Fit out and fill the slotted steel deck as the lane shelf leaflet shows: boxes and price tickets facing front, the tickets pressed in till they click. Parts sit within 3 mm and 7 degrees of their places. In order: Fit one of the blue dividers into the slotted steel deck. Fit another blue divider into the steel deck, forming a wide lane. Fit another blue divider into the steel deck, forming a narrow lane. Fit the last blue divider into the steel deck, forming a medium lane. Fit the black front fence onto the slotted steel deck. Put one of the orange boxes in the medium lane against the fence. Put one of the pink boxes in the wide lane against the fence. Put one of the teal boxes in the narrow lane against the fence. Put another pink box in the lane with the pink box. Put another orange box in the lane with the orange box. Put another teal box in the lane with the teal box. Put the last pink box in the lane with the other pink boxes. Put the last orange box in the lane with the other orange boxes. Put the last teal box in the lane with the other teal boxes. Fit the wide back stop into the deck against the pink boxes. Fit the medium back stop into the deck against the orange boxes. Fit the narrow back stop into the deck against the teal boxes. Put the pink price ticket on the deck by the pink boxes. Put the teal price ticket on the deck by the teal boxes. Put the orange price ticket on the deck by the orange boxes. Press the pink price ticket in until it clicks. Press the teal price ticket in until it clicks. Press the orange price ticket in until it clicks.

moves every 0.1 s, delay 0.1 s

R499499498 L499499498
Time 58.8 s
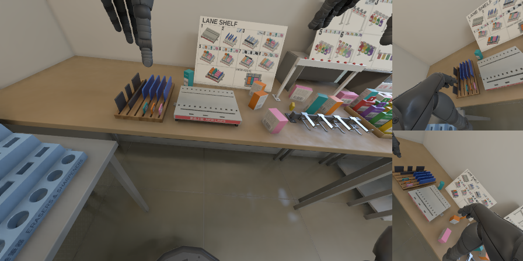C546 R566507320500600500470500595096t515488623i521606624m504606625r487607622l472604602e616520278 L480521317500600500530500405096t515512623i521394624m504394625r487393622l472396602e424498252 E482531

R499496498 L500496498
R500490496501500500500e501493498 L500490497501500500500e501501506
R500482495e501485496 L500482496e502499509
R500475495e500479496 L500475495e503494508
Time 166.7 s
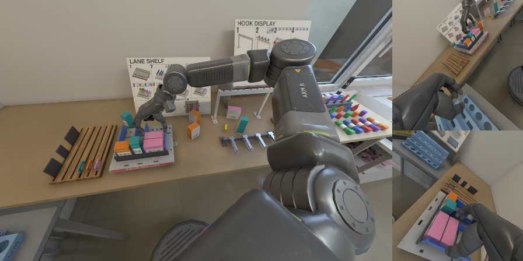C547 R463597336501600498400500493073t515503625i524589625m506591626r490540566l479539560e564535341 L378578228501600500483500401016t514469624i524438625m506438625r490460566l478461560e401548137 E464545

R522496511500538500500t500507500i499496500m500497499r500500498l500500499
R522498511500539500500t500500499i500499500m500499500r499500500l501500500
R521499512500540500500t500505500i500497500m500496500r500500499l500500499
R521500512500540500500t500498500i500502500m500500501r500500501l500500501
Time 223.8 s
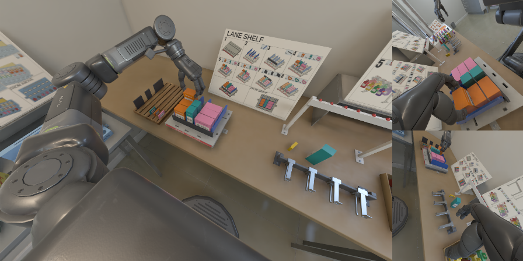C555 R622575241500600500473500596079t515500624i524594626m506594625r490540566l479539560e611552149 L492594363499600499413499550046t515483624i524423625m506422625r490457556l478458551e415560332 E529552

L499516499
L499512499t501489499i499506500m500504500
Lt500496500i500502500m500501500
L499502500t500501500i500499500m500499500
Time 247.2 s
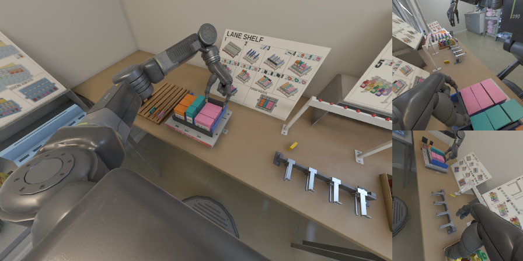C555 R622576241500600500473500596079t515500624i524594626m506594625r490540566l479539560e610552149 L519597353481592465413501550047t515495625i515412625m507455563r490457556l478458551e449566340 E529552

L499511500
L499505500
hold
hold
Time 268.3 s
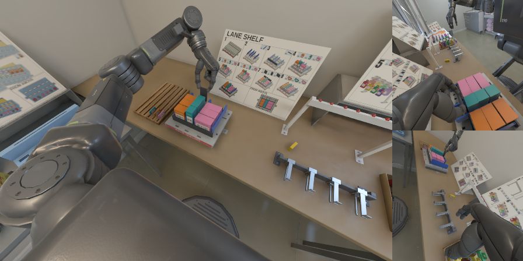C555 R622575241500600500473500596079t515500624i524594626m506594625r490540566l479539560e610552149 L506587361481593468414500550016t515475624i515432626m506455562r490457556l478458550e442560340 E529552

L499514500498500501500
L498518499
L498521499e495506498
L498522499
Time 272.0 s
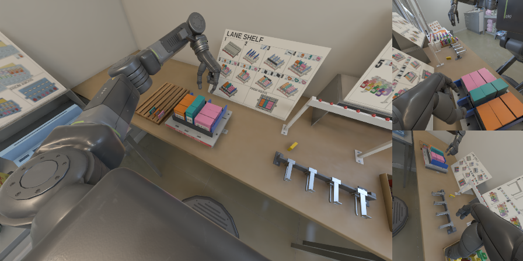C555 R622576241500600500473500596079t515500624i524594626m506594625r490540566l479539560e610552149 L508592366482593468413500549027t515482624i515424625m506456574r490459565l479461559e449560341 E529552

L477500502510480495500r500501501
L469500502514473495500
L465499501517469495500e421499474
L466500501518468497500e427494468
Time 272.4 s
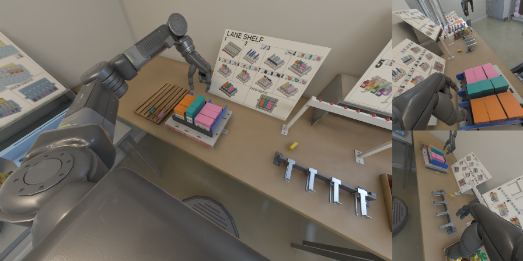C555 R622576241499600500473500596079t515500624i524594626m506594625r490540566l479539560e610552149 L500592368494598479403499523031t514485624i515421626m506456574r490460566l479461559e429563337 E529552

L466502500518467499500e434491464
L468503500518467501500
L468505501518467503500
L470505501517468505500
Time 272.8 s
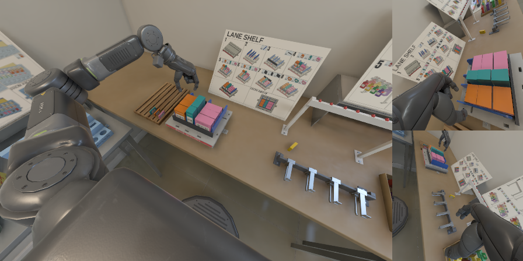C555 R622576242500600500473499596079t515500624i524594626m506594625r490540566l479539560e611552149 L486594369498600506404499472031t514485624i515421626m506456574r490460566l479461559e399559321 E529552

L471507502516468507500
L471510502516467510500
L471514504515467512500
L473520504513468512500
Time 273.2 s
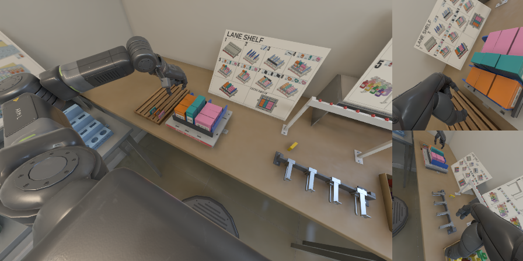C555 R622576242500600500473500596079t515500624i524594626m506594625r490540566l479539560e611552149 L475597370482596522422500438031t514485624i515421626m506456574r490460566l479461559e393557315 E529552

L475527505511471512500
L481530504508477510500
L489526503504487507500
L496518502
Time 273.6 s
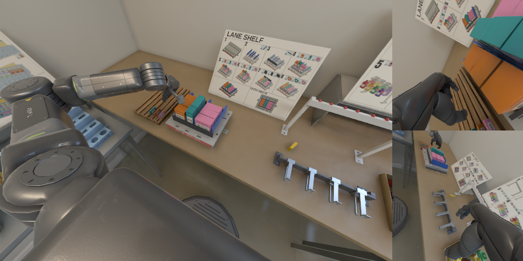C555 R622576242500600500473500596079t515500624i524594626m506594625r490540566l479539560e611552149 L465607371461589524448501414031t514485624i515421626m506456574r490460566l479461559e395560316 E529552

L499509501
hold
hold
hold
L500500501500499500500
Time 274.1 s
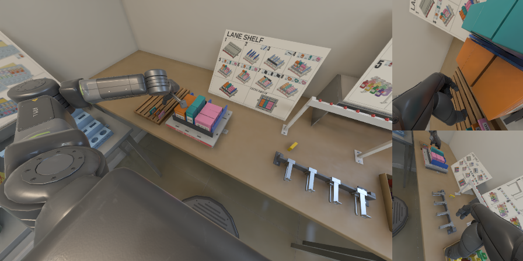C555 R622576242500600500473500596079t515500624i524594626m506594625r490540566l479539560e611552149 L464610372459588524450500413031t514485624i515421626m506456574r490460566l479461559e396562318 E529552

B496500500
L500500501500500500500 B485500499
B470501498
B459501497
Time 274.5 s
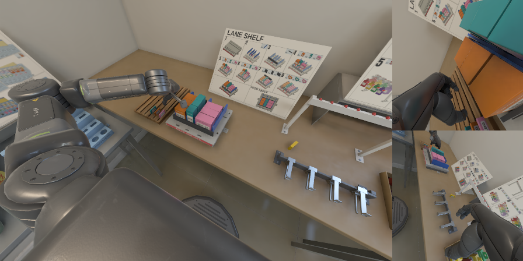C555 R622576241499600500473500596079t515500624i524594626m506594625r490540566l479539560e610552149 L464611371459588523450499413031t514485624i515421626m506456574r490460566l479461559e395562317 E529552

B457501497
B465500497
B479500498
hold
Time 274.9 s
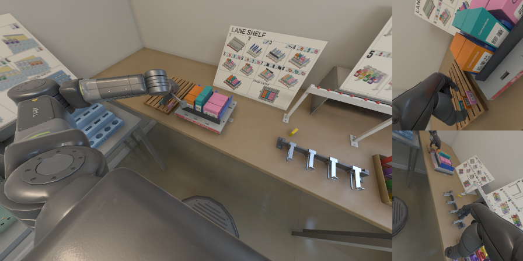C554 R623575242500600501473499596079t515500624i524594626m506594625r490540566l479539560e612552152 L465609373459588524450501413031t514485624i515421626m506456574r490460566l479461559e398562321 E529552

hold
hold
hold
hold
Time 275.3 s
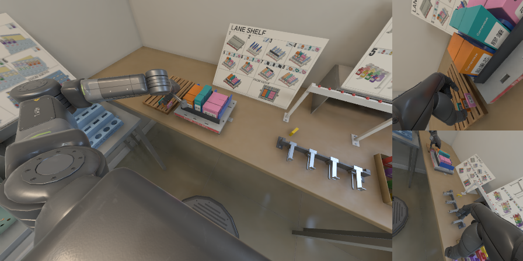C555 R622576242499600500473500596079t515500624i524594626m506594625r490540566l479539560e611552149 L464611371459588523450499413031t514485624i515421626m506456574r490460566l479461559e396562317 E529552

hold
hold
hold
L501502502
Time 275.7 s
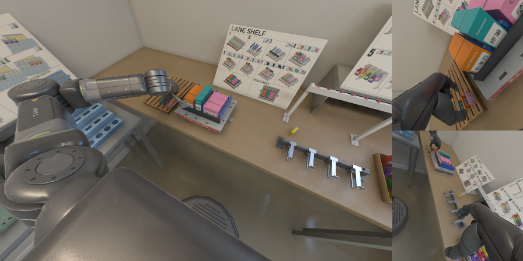C555 R622576242500600501473499596079t515500624i524594626m506594625r490540566l479539560e611552150 L464610372459588524450500413031t514485624i515421626m506456574r490460566l479461559e396562318 E529552

L502509503500499500500
L502516504500498501500
L502519504
L501517503t500497500i500503500
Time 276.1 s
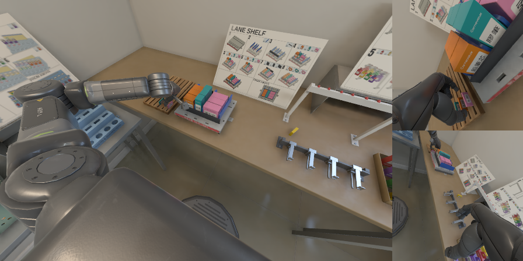C555 R622576242500600500473499596079t515500624i524594626m506594625r490540566l479539560e611552149 L465614373458588523452500412031t514485624i515421626m506456574r490460566l479461559e397563318 E529552

L501511501t500495500i500505500
Li500506500
Lt500496500i500506500
Lt500496500i500505500
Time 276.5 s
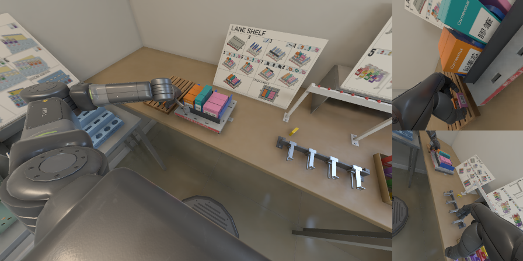C555 R622576242500600500473500596079t515500624i524594626m506594625r490540566l479539560e611552149 L465618373458588523452500412024t515481624i515426626m507456574r490460566l479461559e398565319 E529552

Lt501500500i500502500
Lt501497499i501505499
Lt501492499i501509498m500500497r500500497l500499498
Lt500488498i501512497l501500497
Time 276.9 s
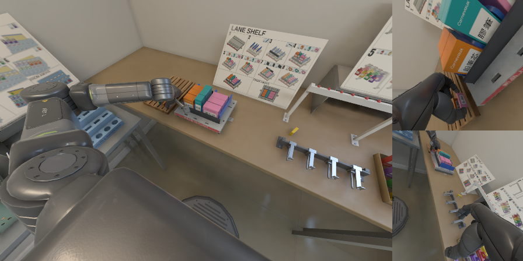C555 R622576242500600500473500596079t515500624i524594626m506594625r490540566l479539560e611552149 L465618373458588523452500412023t515480624i515428626m507456574r490460566l479461559e398565319 E529552

Lm500500497r500500497l501499497
Lt500488498i501511498m500500497r500500497l501499498
L500496500m500500497r500500497l501499498
L500490500m500500497r500500497l500500498
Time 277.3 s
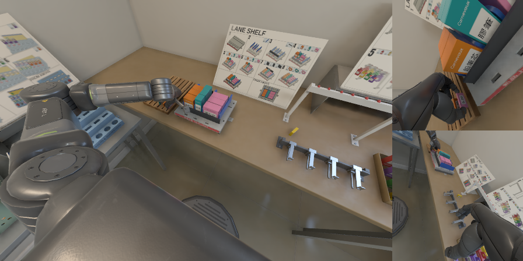C555 R622576242500600500473500596079t515500624i524594626m506594625r490540566l479539560e611552149 L465618373458588523452500412022t515479624i515429625m507456569r490460561l479460556e398565319 E529552

L500480500t501488498m500500497r500500497l500500498
L501470499500502500500
L507456491500509500500m500500497r500499497l500499498
L513448482500517500500
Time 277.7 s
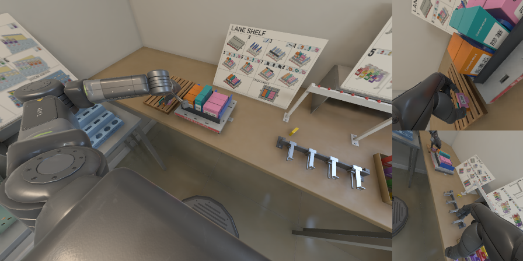C555 R622576242500600500473500596079t515500624i524594626m506594625r490540566l479539560e611552149 L466606372459588525448500415021t515479624i515429625m507456566r490460558l479460553e397562318 E529552

L521452470499527500500i502512498m500500497l500499498
L526464462499535500500
L529477458499539500500m500499498r499499499l500499499
L529487458500539499500
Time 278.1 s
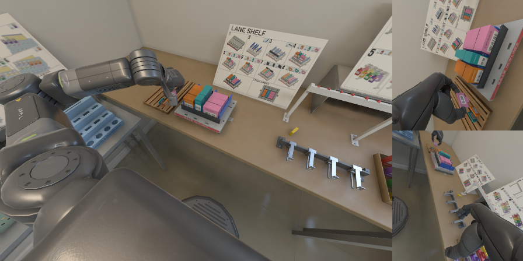C555 R622576242500600500473500596079t515500624i524594626m506594625r490540566l479539560e611552149 L474592360470588538421500439021t515479624i515429626m507456563r490459557l478459551e393558315 E529552

L529494459499539499500
L529499460499540500500r500498499
L529502460499540500500
L530505460499540499500
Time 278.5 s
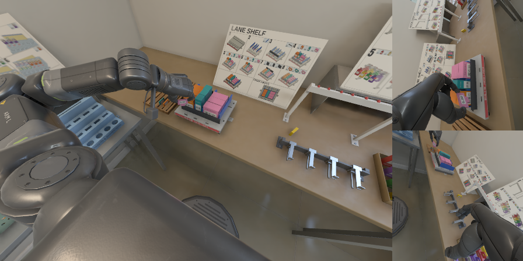C555 R622576242500600500473499596079t515500624i524594626m506594625r490540566l479539560e611552150 L487589344493588548401499488022t515479624i516429626m507455562r490457556l478458551e390555311 E529552

L530509460499540499500
L529515463499538500500e511505513
L523528474499529500500
L518537490498519500500
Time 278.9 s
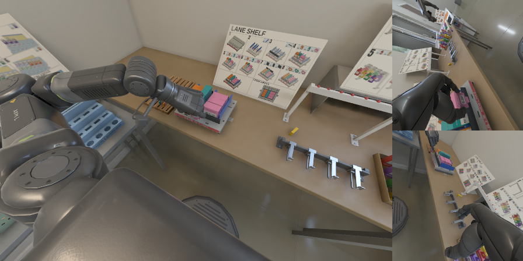C555 R622576242500600501473499596079t515500624i524594626m506594625r490540566l479539560e611552150 L500595328519588544409499542022t515479624i516429626m507455562r490457556l478458551e393558315 E529552

L518536512498509500500
L520523529
L518511532
L513504524
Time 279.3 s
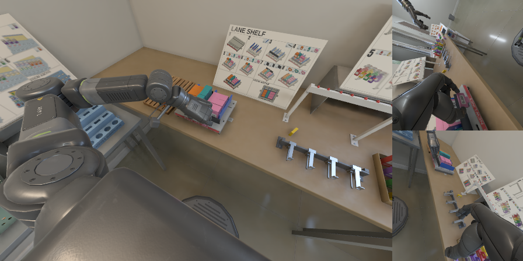C555 R622576242500600500473500596079t515500624i524594626m506594625r490540566l479539560e611552149 L507606334523588541413500549022t515479624i516429626m507455562r490457556l478458551e398563320 E529552

L507500513
hold
hold
hold
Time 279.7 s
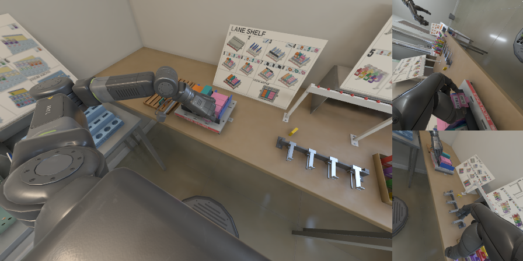C555 R622576242500600500473500596079t515500624i524594626m506594625r490540566l479539560e611552149 L509606338523589541413500549022t515479624i516429626m507455562r490457556l478458551e402564323 E529552

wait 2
L500500501
hold
L501501501
hold
L500500501
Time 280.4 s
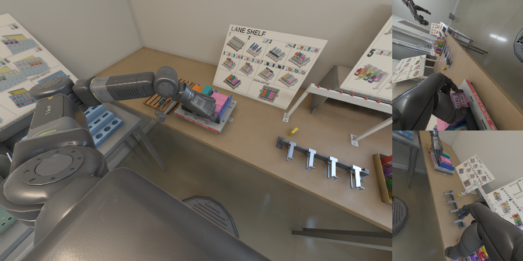C555 R622576242500600500473499596079t515500624i524594626m506594625r490540566l479539560e611552149 L509606338523588541413500549022t515479624i516429626m507455562r490457556l478458551e402565323 E529552

Lt503488498
hold
L499502501
L499505500498500500500
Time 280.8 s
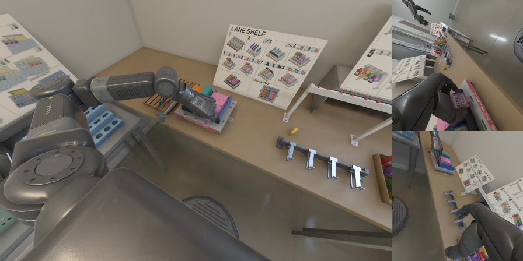C555 R622576242500600500473499596079t515500624i524594626m506594625r490540566l479539560e611552149 L509606339523588541413500549022t516479624i516429626m507455562r490457556l478458551e402565323 E529552

L498508500t500488497i501511497
L499509500
L499507501
hold
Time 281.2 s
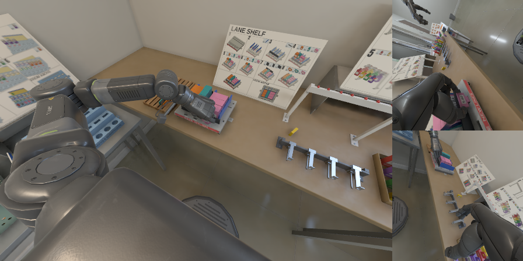C555 R622576242500600500473499596079t515500624i524594626m506594625r490540566l479539560e611552149 L509609338523589539413500549022t516479624i515429625m507455562r490457556l478458551e402565322 E529552

hold
hold
L500502500499499501500
L501504500t500491499i501509499
L501504500t500497500i500503500
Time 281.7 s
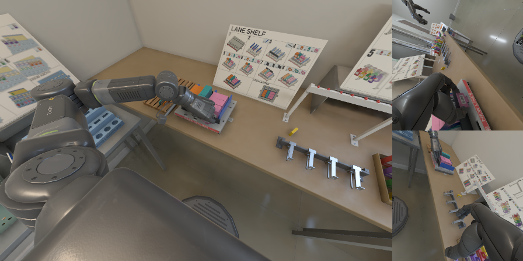C555 R622576242500600500473499596079t515500624i524594626m506594625r490540566l479539560e611552149 L509610338522589539413500549022t516479624i515429625m507455562r490457556l478458551e402566323 E529552

Lt500501500i500499500
Lt500501500
Lt500502500i500498500
Lt500502500i500498500
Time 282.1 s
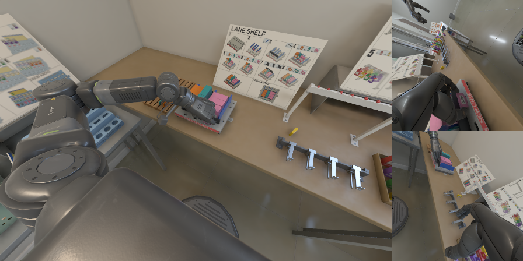C555 R622576242500600500473500596079t515500624i524594626m506594625r490540566l479539560e611552149 L509611338522590539413500549025t515481624i515427625m507455562r490457556l478458551e402566323 E529552

Lt501503500i500497500
Lt500502500i500497500m500501503r500501502l500501501
Lt500501500i500497500m500501507r500504503l501502505
Lm500501509r500501505l500501503
